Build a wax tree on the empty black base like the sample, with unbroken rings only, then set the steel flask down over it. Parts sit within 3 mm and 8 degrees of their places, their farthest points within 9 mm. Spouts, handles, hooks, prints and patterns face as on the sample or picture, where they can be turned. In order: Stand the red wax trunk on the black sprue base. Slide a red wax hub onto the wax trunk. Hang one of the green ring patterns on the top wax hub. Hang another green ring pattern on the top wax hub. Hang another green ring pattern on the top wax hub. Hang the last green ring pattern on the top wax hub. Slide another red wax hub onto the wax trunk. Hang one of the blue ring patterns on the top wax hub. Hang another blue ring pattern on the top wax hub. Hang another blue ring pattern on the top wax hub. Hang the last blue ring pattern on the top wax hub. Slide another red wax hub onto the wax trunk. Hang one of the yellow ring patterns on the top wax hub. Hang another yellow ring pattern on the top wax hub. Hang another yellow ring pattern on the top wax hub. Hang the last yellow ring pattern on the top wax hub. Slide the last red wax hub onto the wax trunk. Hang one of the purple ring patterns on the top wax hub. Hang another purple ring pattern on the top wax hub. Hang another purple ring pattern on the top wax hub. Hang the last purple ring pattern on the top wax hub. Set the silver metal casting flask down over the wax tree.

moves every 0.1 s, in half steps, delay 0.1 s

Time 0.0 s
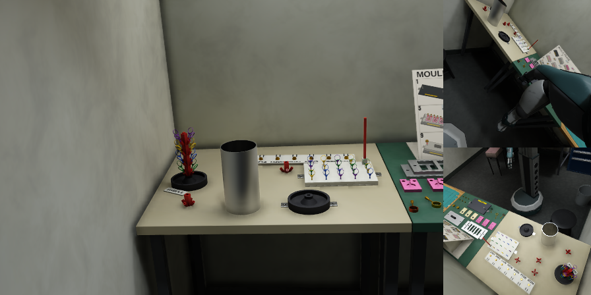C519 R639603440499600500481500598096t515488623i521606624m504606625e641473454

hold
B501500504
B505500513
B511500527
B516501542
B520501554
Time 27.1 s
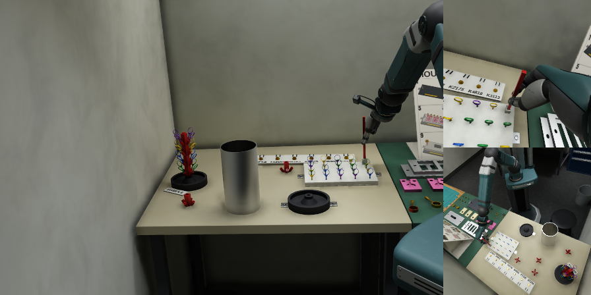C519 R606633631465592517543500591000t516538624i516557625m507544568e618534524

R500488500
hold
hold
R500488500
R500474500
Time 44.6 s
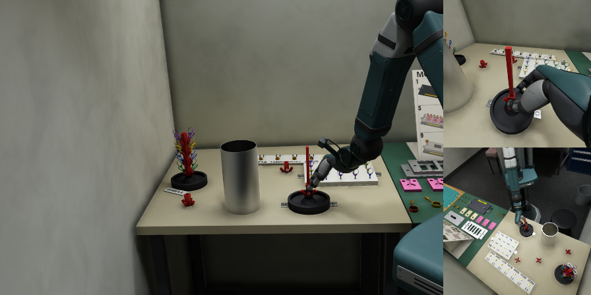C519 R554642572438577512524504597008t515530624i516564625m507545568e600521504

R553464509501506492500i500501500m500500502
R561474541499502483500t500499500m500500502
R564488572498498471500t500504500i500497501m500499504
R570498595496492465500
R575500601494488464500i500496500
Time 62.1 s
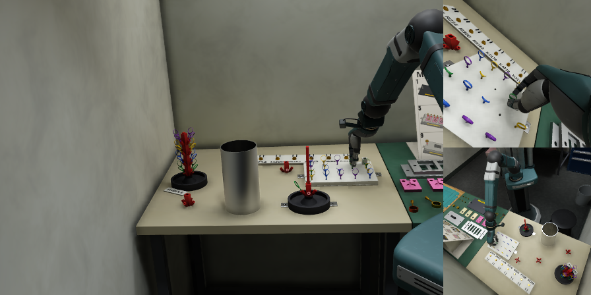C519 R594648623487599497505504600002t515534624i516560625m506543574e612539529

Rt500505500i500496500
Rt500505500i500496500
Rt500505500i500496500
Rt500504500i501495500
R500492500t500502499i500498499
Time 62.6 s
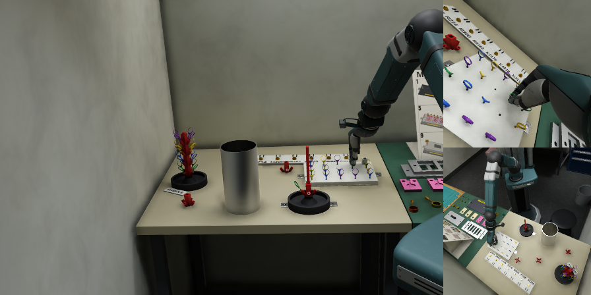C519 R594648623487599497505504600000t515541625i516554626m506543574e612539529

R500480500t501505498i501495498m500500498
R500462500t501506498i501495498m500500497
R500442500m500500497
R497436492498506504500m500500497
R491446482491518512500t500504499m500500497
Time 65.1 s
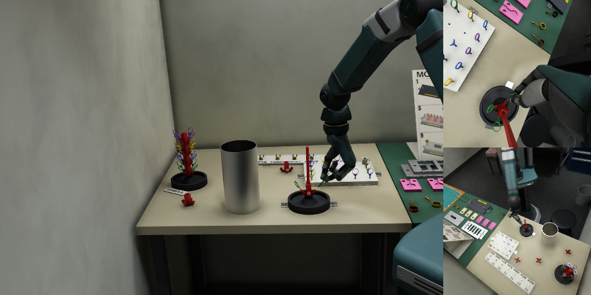C519 R563638571445581521575559469000t515543624i517553625m506544568e600522505

hold
hold
hold
R497502502492494496500
R492504506485488494500
R491506507488490494500
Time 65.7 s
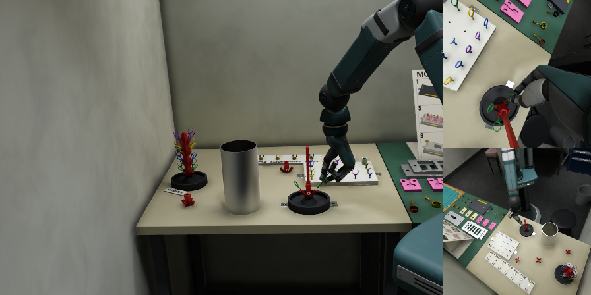C519 R562638571446583516577556469000t515543624i517553625m506544568e598524507

R492508503496494498500
R494508499
R494508499
R494508502500498500500
R494508502
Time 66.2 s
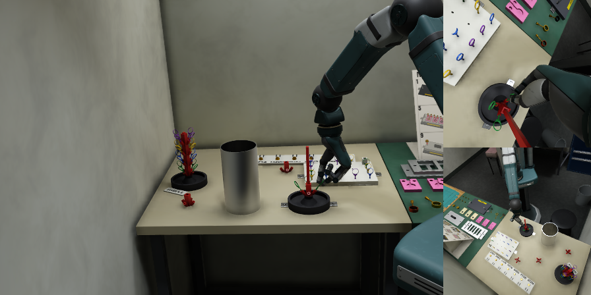C519 R560640572447584511579554470000t515542624i517553625m506544568e597526509

R494508502
R493508501
hold
hold
Ri500497499
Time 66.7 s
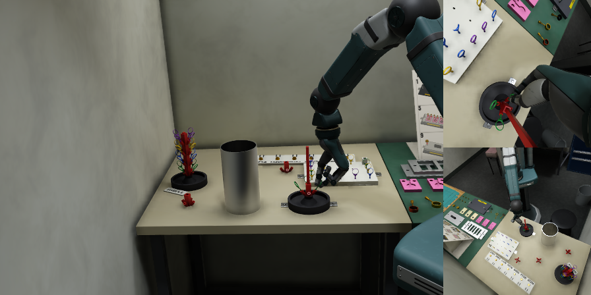C519 R559642572447584511579554471000t515543624i517552625m506544568e596527510

hold
hold
R500502503
R501502504
R502500503
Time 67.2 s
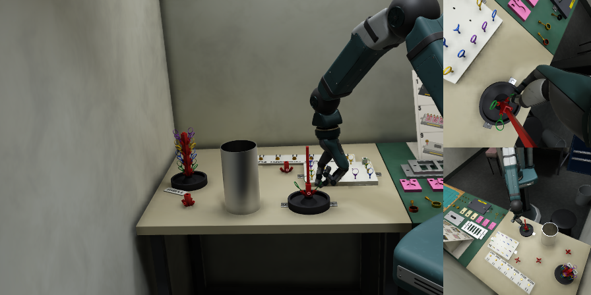C519 R559642572447584511579554471000t515543624i517553625m506544568e596527510

hold
R502498499
hold
R500500497t501501499i500498499m500500501
Rt501495500i500504500m500500502
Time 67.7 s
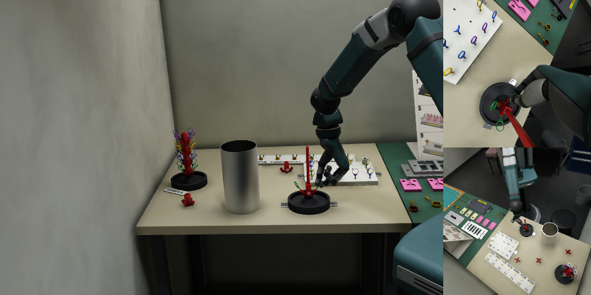C519 R560642572447584511579554471000t514542624i516553625m506544568e596527510

Rt501491500i499507500m500500502
Rm500500502
Rm500500502
Rm500500502
Ri500501500m500500502
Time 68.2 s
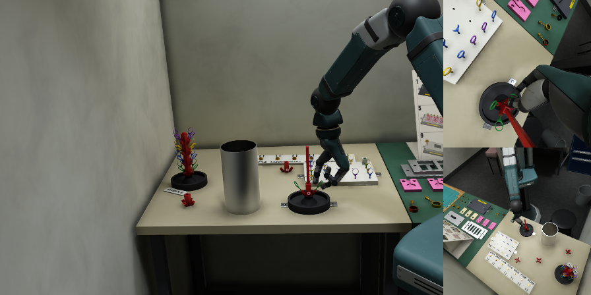C519 R560642572447584511579554471003t515533624i516560625m507544572e596526510

R501498502m500500502
R503496500m500500502
R504492499500502500500
R514480499500504500500
R526466500
R537462509504494505500
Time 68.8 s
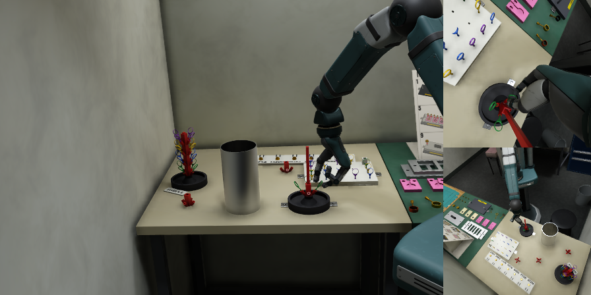C519 R562639572447584512578554470003t515533624i516560625m507544574e599524508

R546468522508484507500
R551484542515468509500
R551498559520454509500
R552506566526446507500
R550506567528444503500
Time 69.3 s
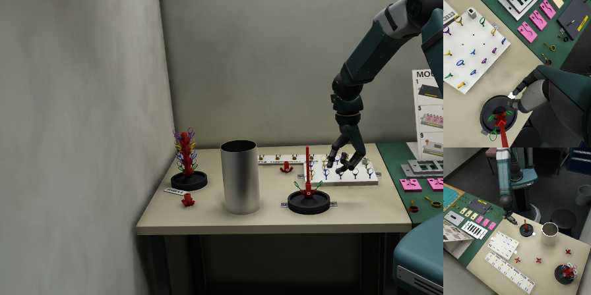C519 R573634581439579506579561497004t515533624i516561625m507544574e606522508

R552504566530442499500
R552504566531442494500
R552504569533440490500
R552506569532440485500
R550506567531440481500
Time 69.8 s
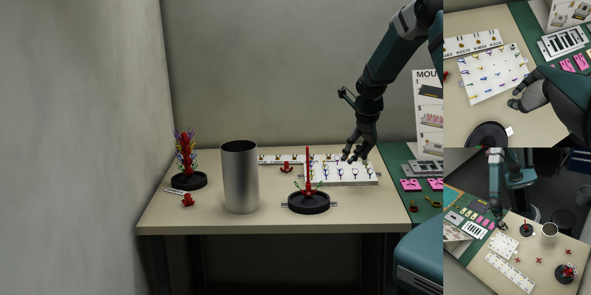C519 R586635598442581495568551552004t515533624i516561625m507544574e612525514

R548508567533440477500
R546506565533440474500
R546504565532442470500
R546508561530446466500
R539516553526452469500
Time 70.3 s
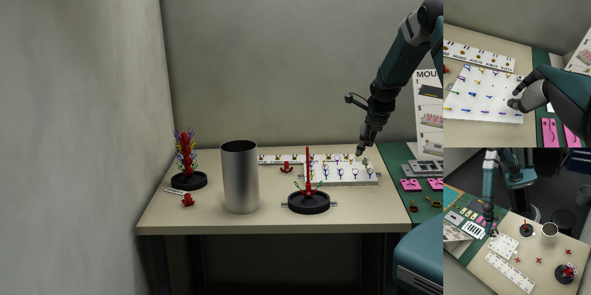C519 R599637615466594494538519591004t515533624i516561625m507544574e616530520

R527532537520466477500
R515546522512480486500
R506548508
R503540500
R502522499
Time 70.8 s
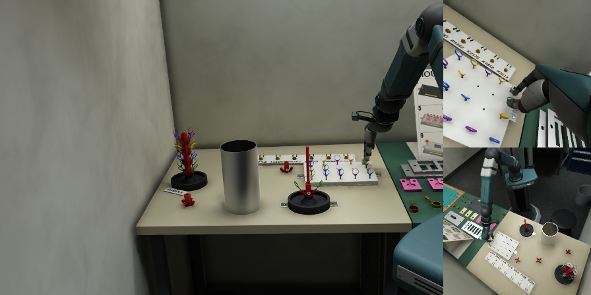C519 R605646622482598500518504598004t515533624i516561625m507544574e617537527

hold
hold
hold
Rt499505500i500496500
hold
Rt500505500i501495500
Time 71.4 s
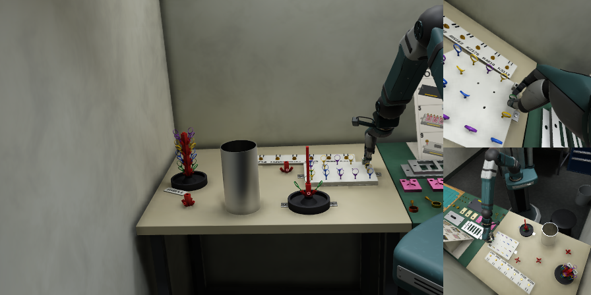C519 R605648622481598500519504598000t515536624i516558625m507544574e617537527

Rt500505500i500495500
Rt500504500i500495500
Rt500504500i500495500
R500494500t501504499i501495499m500500499
R500482500t501506498i501494498m500500497
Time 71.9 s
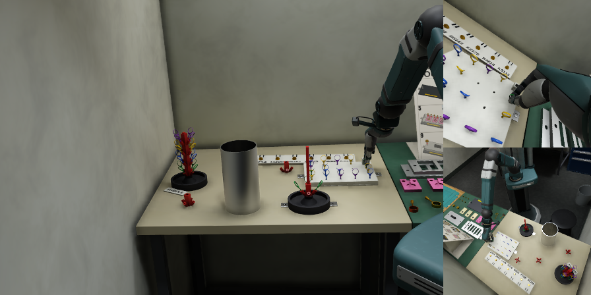C519 R605648622481598500519504598000t515541625i516553626m507544574e617537527

R500462500
R500442500m500500497
R494434492499492496500m500500497
R484438480496478488500m500500497
R470448462493462478500
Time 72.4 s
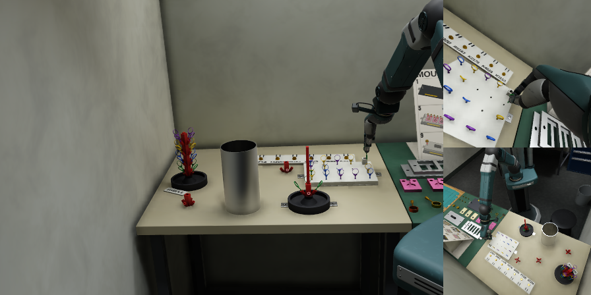C519 R604635620485599498513504599000t515542624i517552626m507544569e617530520

R457458445490444467500
R450466433487430462500
R446470428487424462500
R445470427487422464500
R445470424487420464500
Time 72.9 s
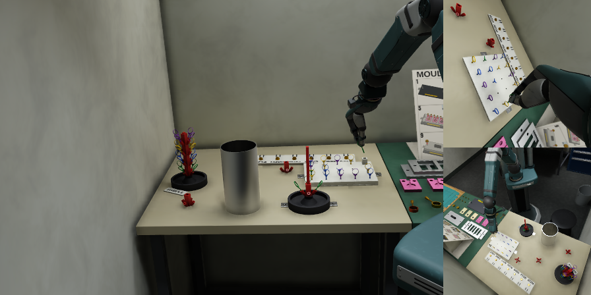C519 R593625603521597491458517589000t515542624i517552626m507544568e612523510

R445470424488418466500
R445472421490416467500
R445476421488414469500
R444480422489412470500
R441488425488410471500
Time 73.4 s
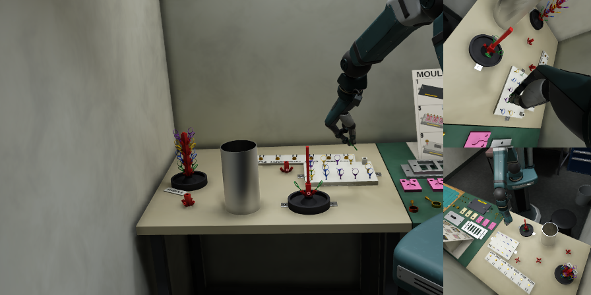C519 R581618584549587511417542536000t515542624i517552626m507544568e608517499

R439496426489408473500
R437508427487408474500
R435518431487408477500
R435530437485410478500
R433540444484412480500
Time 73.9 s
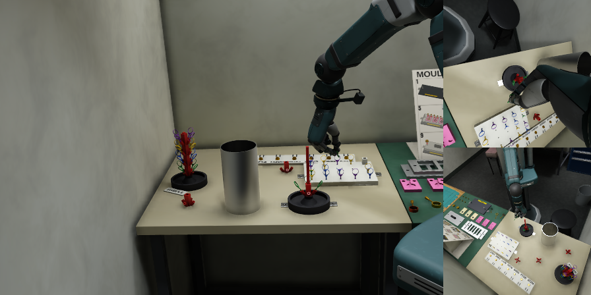C519 R566620568544579543429560463000t515542624i517552626m507544568e602517494

R433550451484416482500
R437558458483422485500
R449560474486436488500
R465556494488458491500
R483544508493480495500
